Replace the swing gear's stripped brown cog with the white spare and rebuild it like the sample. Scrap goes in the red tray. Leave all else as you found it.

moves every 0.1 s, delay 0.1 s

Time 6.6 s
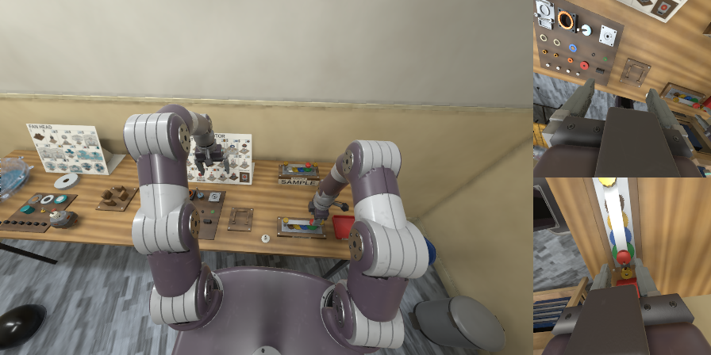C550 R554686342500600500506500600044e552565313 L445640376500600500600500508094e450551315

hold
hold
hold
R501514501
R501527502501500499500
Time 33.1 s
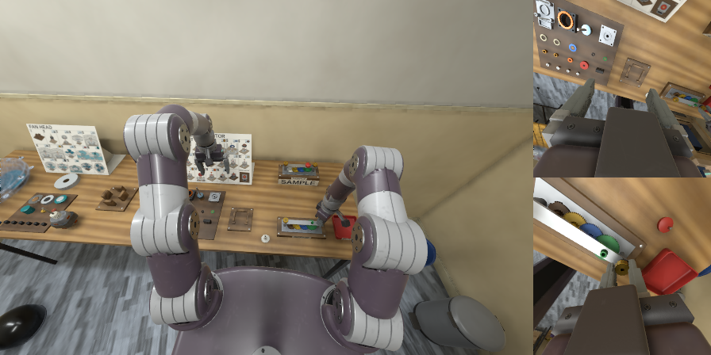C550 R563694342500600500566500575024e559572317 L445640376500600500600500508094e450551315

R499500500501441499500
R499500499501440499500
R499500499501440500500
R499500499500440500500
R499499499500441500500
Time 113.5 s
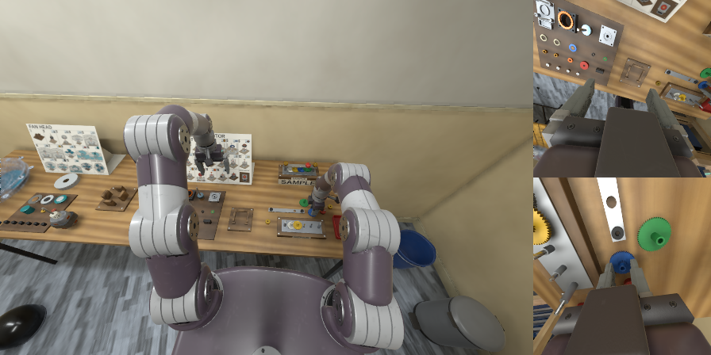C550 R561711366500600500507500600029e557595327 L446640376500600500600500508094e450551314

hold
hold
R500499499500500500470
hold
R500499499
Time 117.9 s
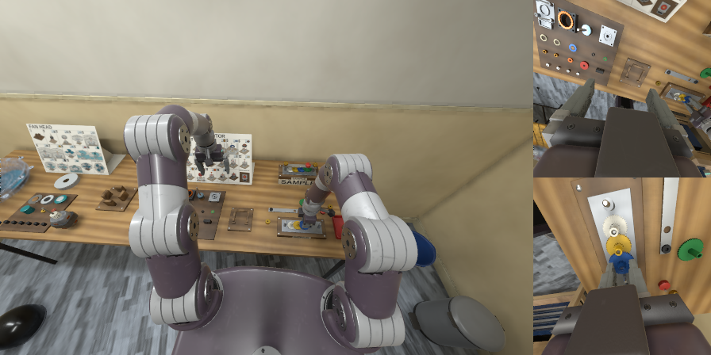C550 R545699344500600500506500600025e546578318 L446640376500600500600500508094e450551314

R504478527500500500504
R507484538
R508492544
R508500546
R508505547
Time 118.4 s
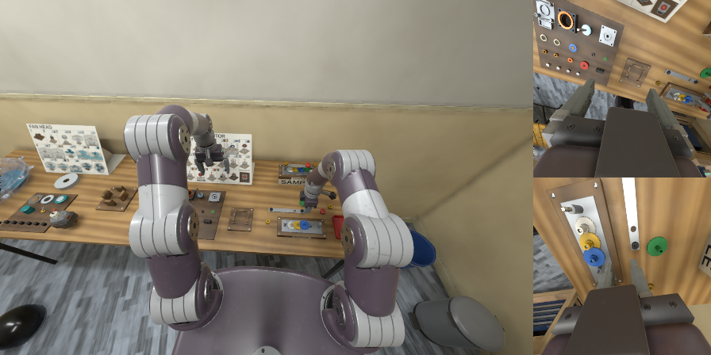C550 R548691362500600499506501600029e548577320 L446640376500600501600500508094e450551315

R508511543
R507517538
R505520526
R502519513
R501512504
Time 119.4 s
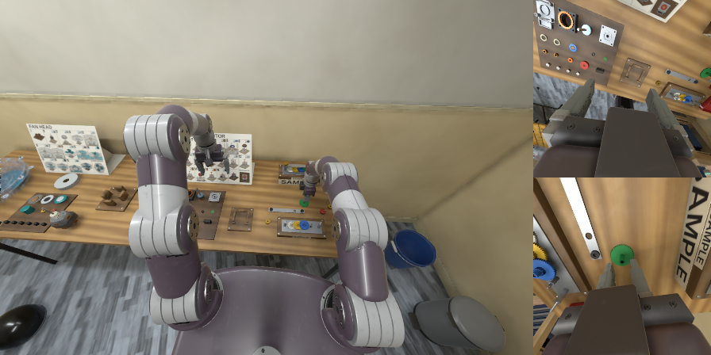C550 R552702382500600500506500600029e550597330 L446640376500600500600500508094e450551314

R500522499
R500513499
R500505499501501500500
hold
hold
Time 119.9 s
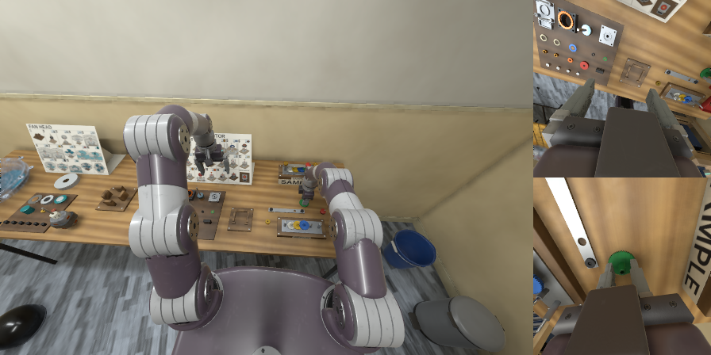C550 R552710382500600500506500600029e550605331 L446640376500600500600500508094e450551314

R500499499500500500470
hold
hold
hold
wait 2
R501488496
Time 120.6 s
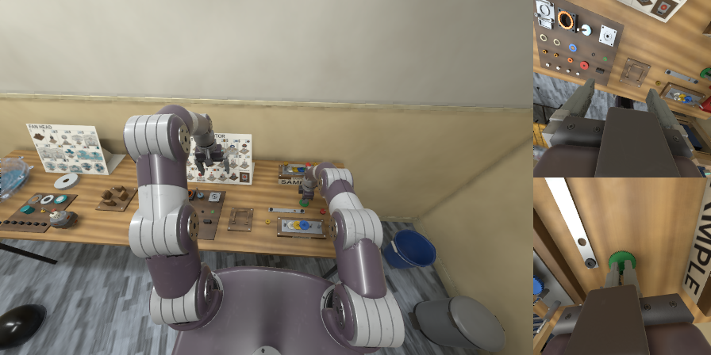C550 R552710382500600500507500600010e550605331 L446640376500600500600500508094e450551314

R501476491
R501468480
R502466469
R502468460
R502474454
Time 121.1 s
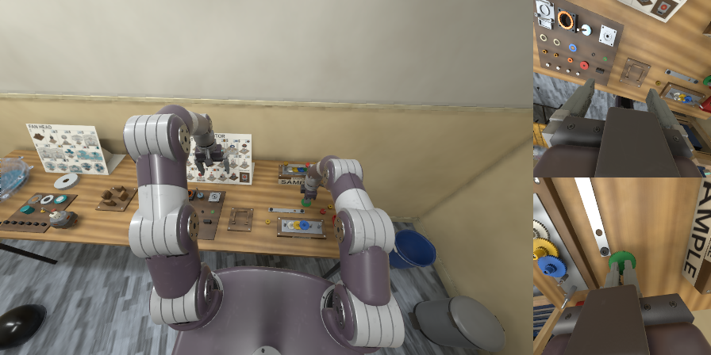C550 R552700376500600501507499600010e550589326 L446640376500600500600500508094e450551314

R503480451
R503485450
R502493452
R502501458
R502511474
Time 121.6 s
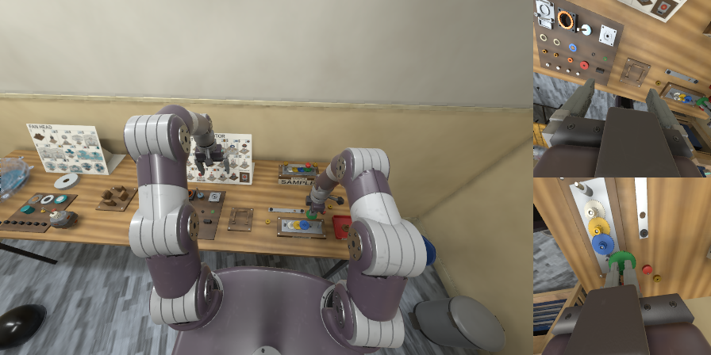C550 R553689350500600501506499600010e551571315 L446640376500600500600500508094e450551315

R501517490
R500516497
R500511499
hold
hold
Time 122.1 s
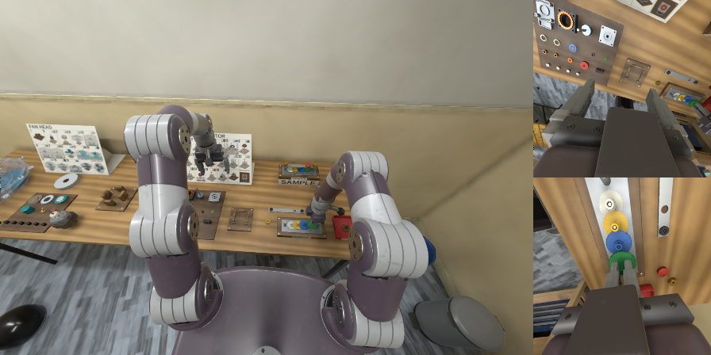C550 R553696343500600500506500600010e552574315 L446640376500600500600500508094e450551314

R500499499
hold
R500500499
R500504499
R500508499
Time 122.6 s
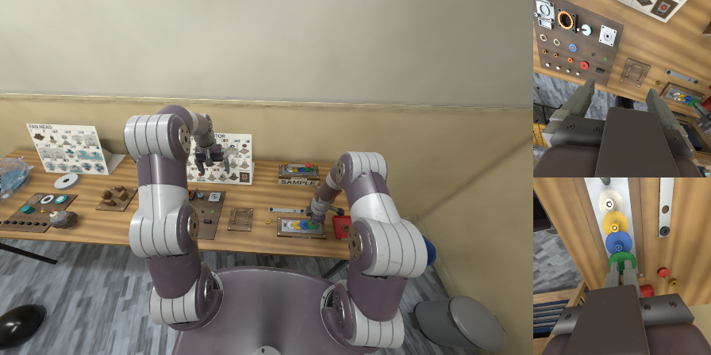C550 R553697343500600500506500600010e552575316 L446640376500600500600500508094e450551314

R500506499
hold
hold
R500499499
hold
hold
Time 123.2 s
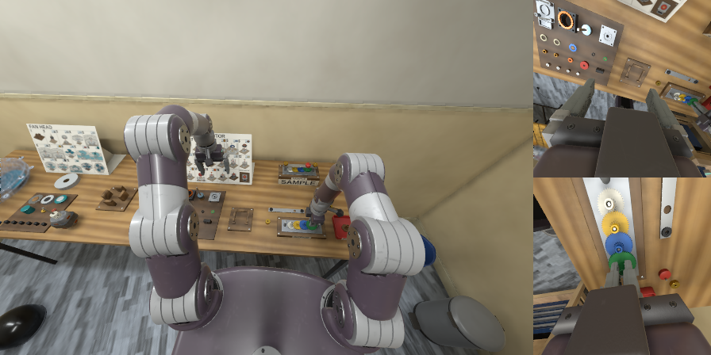C550 R553699343500600500506500600010e552576317 L446640376500600500600500508094e450551315

hold
R500499499500500500515
hold
hold
hold
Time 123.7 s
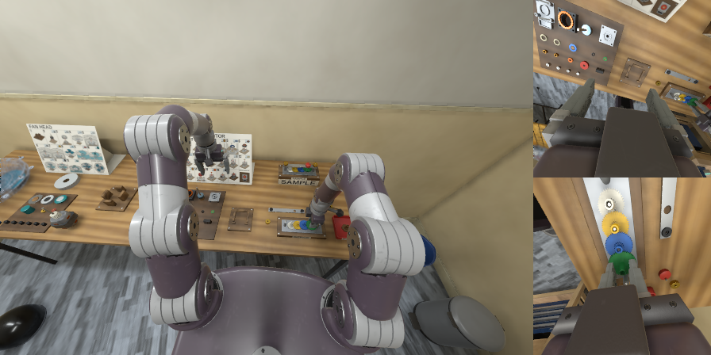C550 R553698343500600500506500600025e552576317 L446640376500600500600500508094e450551314

R501496499
R500488499
R497480503
R489476511
R481479520500499501510
R473487528
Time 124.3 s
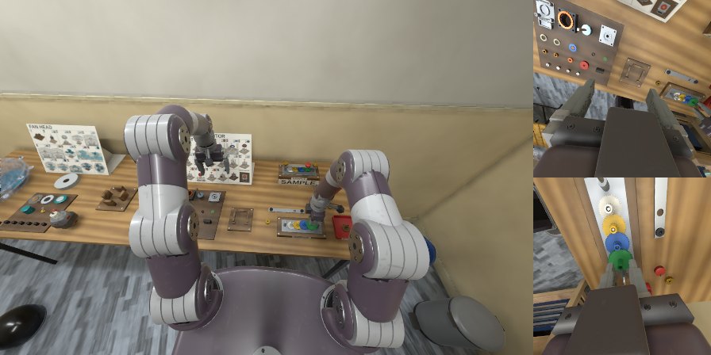C550 R551691345500600500507500600025e550571314 L446640376500600500600500508094e450551315

R469496531500500500500
R468503533
R469509532
R472516529
R478520523
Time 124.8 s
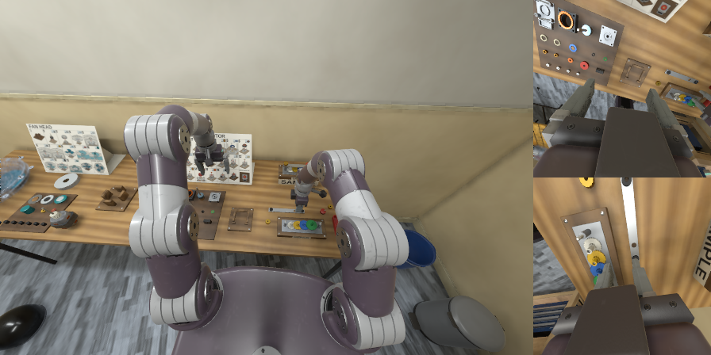C550 R538690360500600500506500600035e541577320 L446640376500600500600500508094e450551314

R487519513
R495515505
R499508500
hold
hold
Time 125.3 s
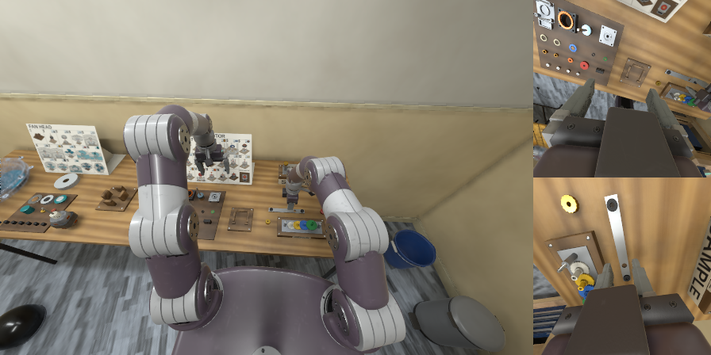C550 R529699369500600500506500600035e537588325 L446640376500600500600500508094e450551314

hold
R506511499
R511523499
R512530499
R510530499
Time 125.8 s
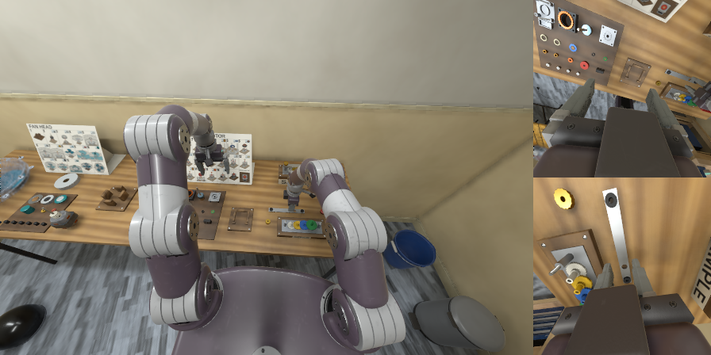C550 R532704369500600500506500600035e538591326 L446640376500600500600500508094e450551314

R506523499
R502513499
R500505499
hold
hold
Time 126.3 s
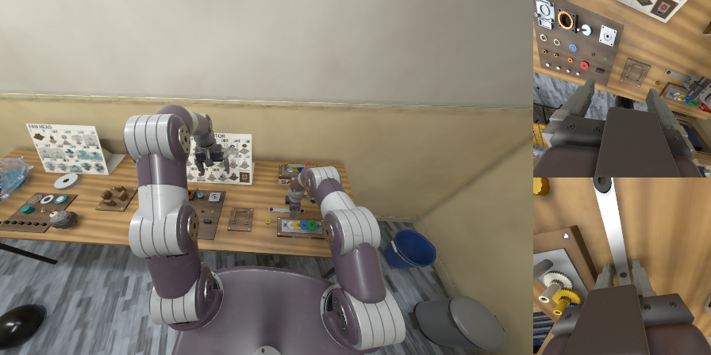C550 R534714369500600500506500600035e539600328 L446640376500600500600500508094e450551314

R500499499500500500464
hold
hold
hold
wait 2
R502486497
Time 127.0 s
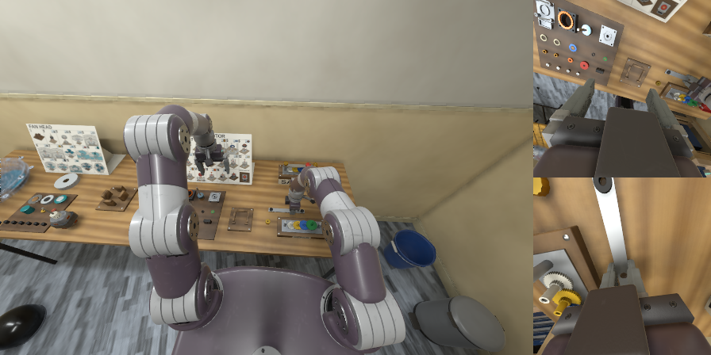C550 R534714369500600500506500600021e539600328 L446640376500600500600500508094e450551314

R504473494
R510465484
R516461474
R522463467
R525468463
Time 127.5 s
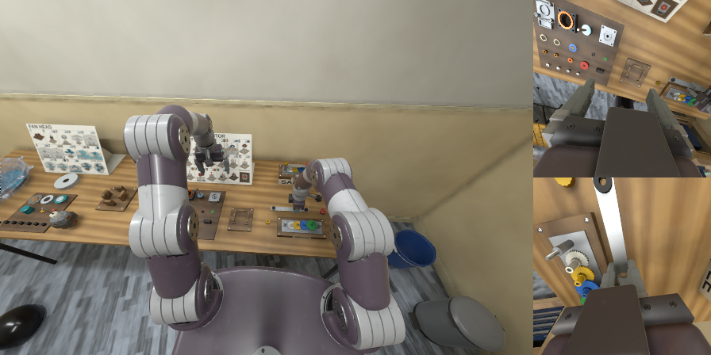C550 R538701363500600501506499600021e542586323 L446640376500600500600500508094e450551314

R525475461
R524481462
R518494472
R510507485
R504512494
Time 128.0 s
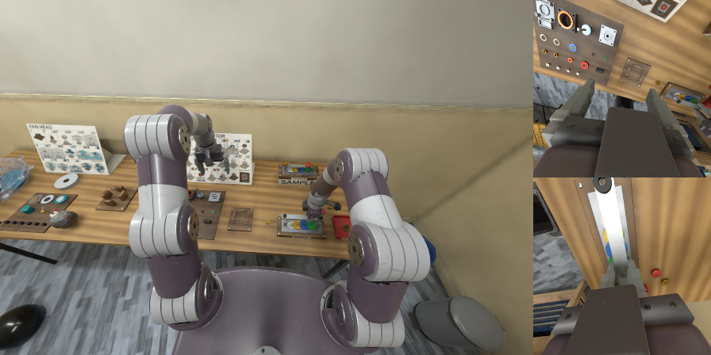C550 R549690345500600501506500600021e549570314 L446640376500600500600500508094e450551315

R501510498
R500505499
hold
hold
hold
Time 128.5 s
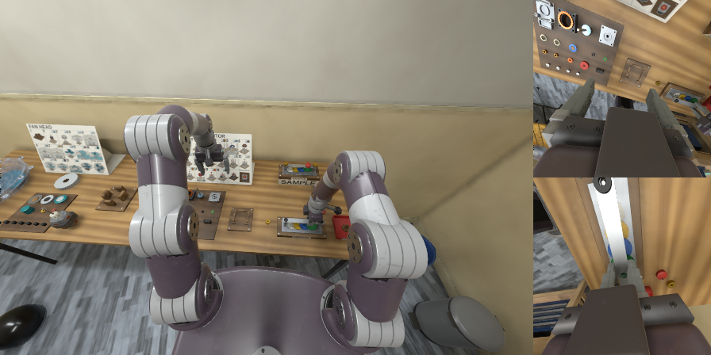C550 R550694343500600500506500600021e549573315 L446640376500600500600500508094e450551314

R500500499
R500500498
R500501498
R500501499
hold
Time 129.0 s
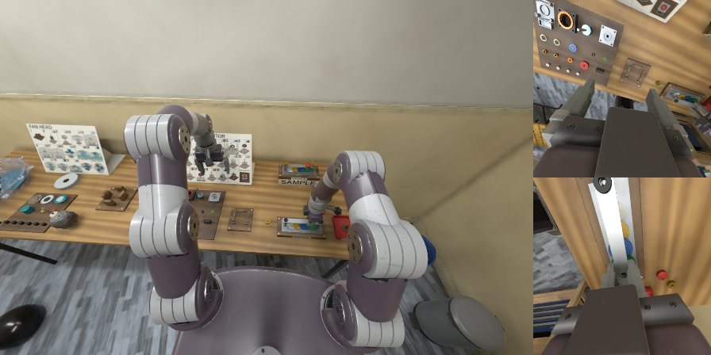C550 R550695343500600500506500600021e549573315 L446640376500600500600500508094e450551314

R500500500
R501501500
R501501499
R500500498
hold
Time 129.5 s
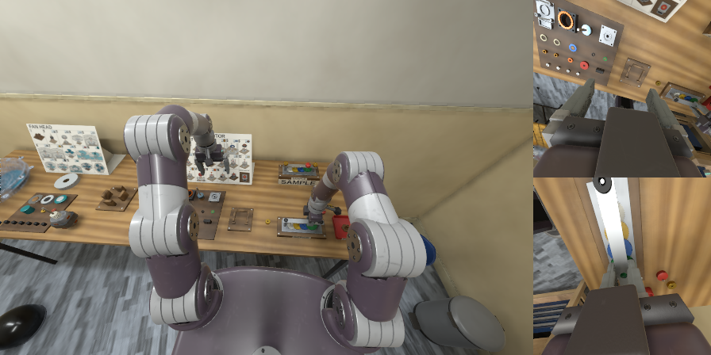C550 R550696343500600500506500600021e550574315 L446640376500600500600500508094e450551314

hold
hold
R500503499
R500507499
R500507499
R500505499
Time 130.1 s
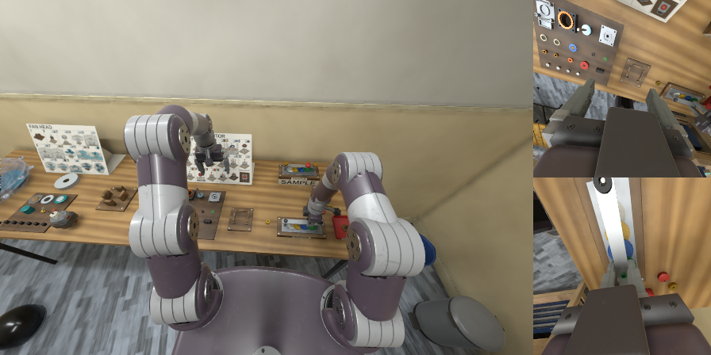C550 R550697343500600500506500600021e549576316 L446640376500600500600500508094e450551315

hold
R500501499
hold
hold
R500499499
hold
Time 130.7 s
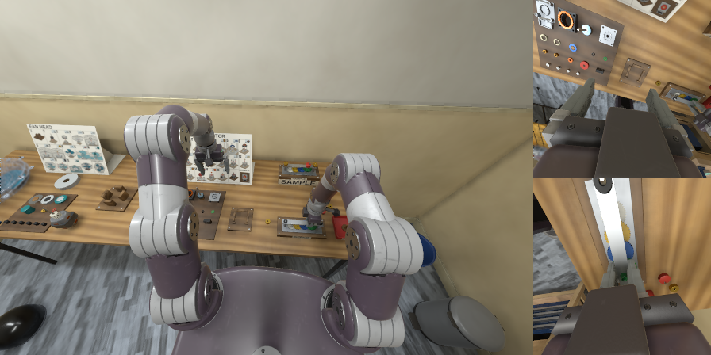C550 R550699343500600500506500600021e549577317 L446640376500600500600500508094e450551315

hold
hold
R500499499500500500511
hold
hold
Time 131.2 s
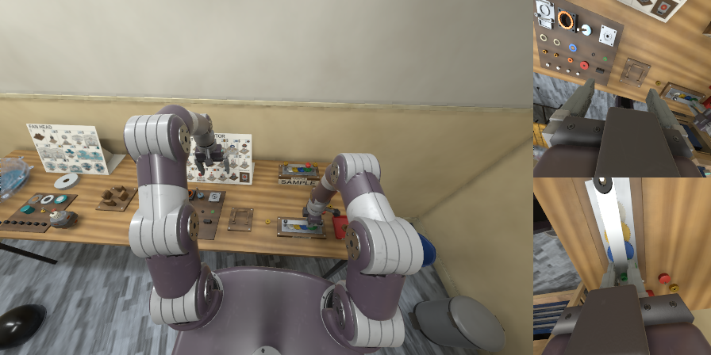C550 R550699343500600500506500600029e549577317 L446640376500600500600500508094e450551314

hold
R500496499
R500486499501498500500
R494478501501494500500
R478476503500488500500
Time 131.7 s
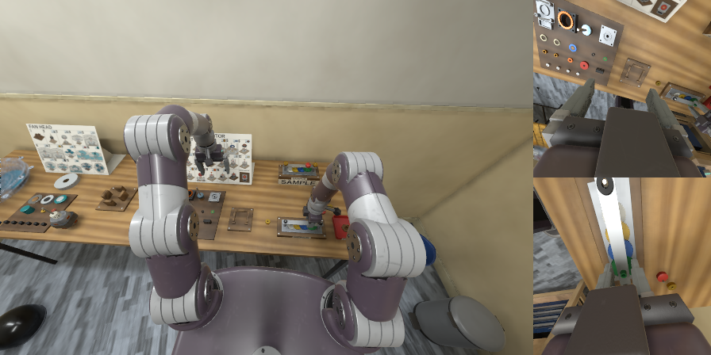C550 R550695343500600501504499600032e549574315 L446640376500600500600500508094e450551314

R463480506500483500506
R453488508500481500500
R448496509500481500500
R447502509500481501500
R448507508499481501500
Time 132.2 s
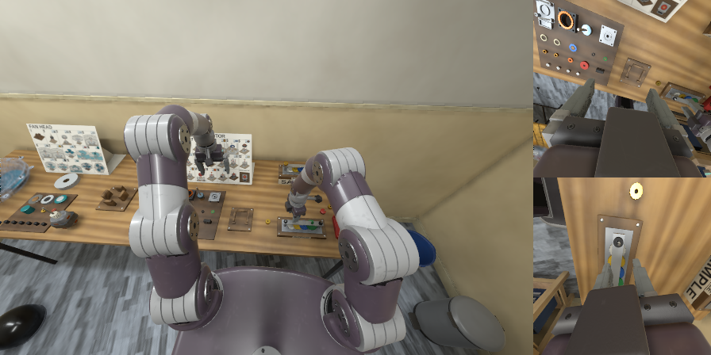C550 R531688347501600501476499597038e537570313 L446640376500600500600500508094e450551315

R449512509500481501500
R453520508500481501500
R459528507501481501500
R470532504501483501500
R484529502501488501500
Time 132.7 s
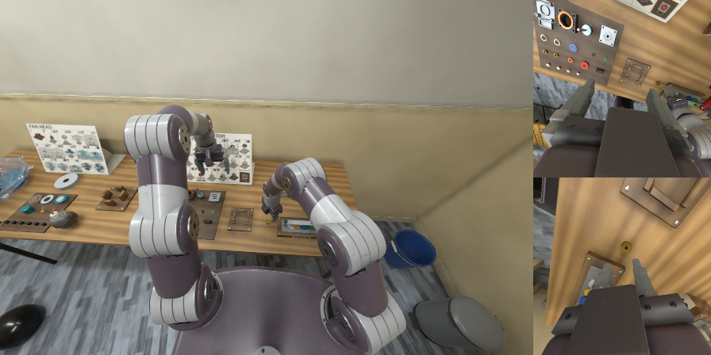C550 R504699352500600500441500581038e521582316 L446640376500600500600500508094e450551314

R495522500500493501500
hold
R501502499
hold
hold
R501510499
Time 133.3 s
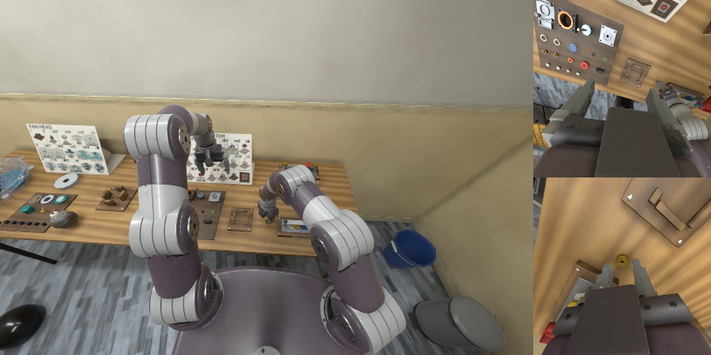C550 R501706353500600500434500575038e518590318 L446640376500600500600500508094e450551314

R502519499
R502517499
R501511499
hold
hold
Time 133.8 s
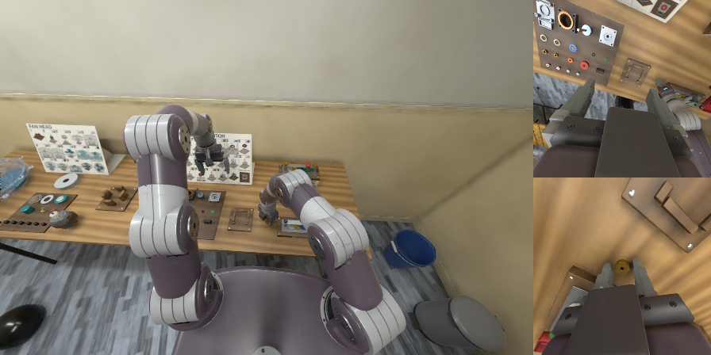C550 R501713353500600500434500575038e517596320 L446640376500600500600500508094e450551314

hold
R501499499501500500462
hold
R501500499500500500500
hold
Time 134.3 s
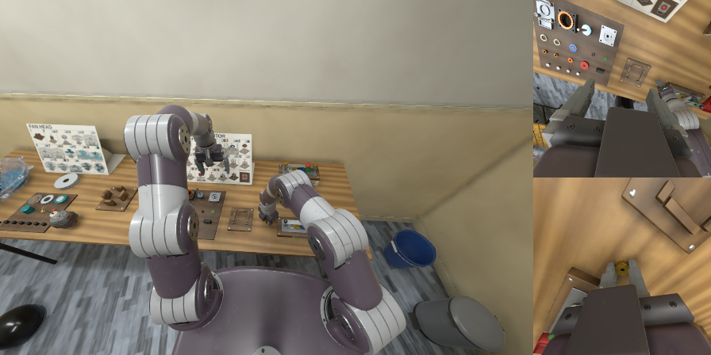C550 R501714353500600501434499575024e517596320 L446640376500600500600500508094e450551314

hold
hold
R502488499500494500500
R505476498500488500500
R512465495500484500500
R521459491500482500500
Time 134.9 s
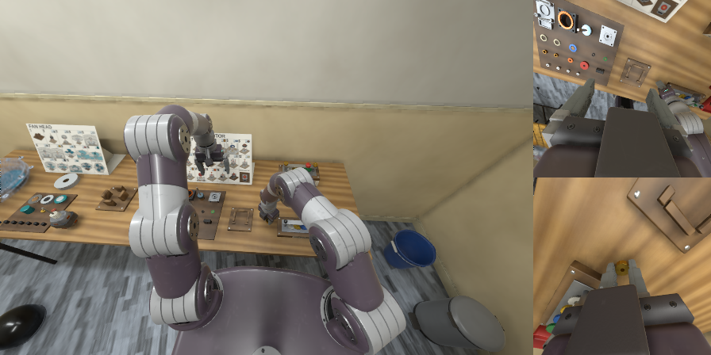C550 R502709352500600501428499569024e518592319 L446640376500600500600500508094e450551314

R529459489500481499500
R534464487499481499500
R535472487499481499500
R533483487500482499500
R522499492500486499500
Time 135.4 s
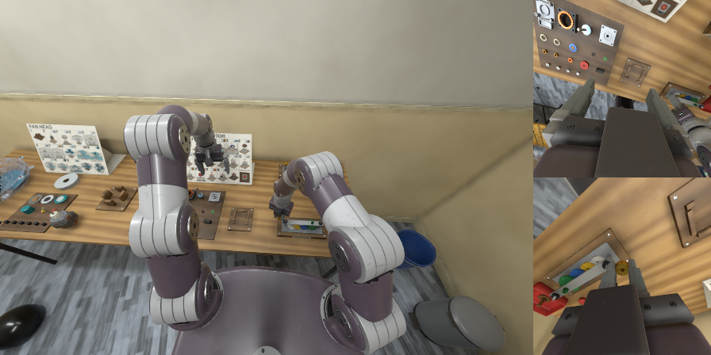C550 R516690347499600501409499541024e528573313 L446640376500600500600500508094e450551315

R510511496500491499500
R502514498
R500510499500499500500
R500505500
hold
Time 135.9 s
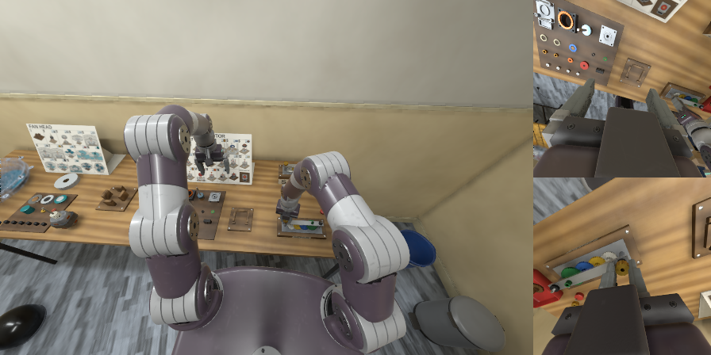C550 R522693345500600500404500528024e531574314 L446640376500600500600500508094e450551314

hold
hold
R500500499500524501500
R500500499500547501500
R501500499500556501500
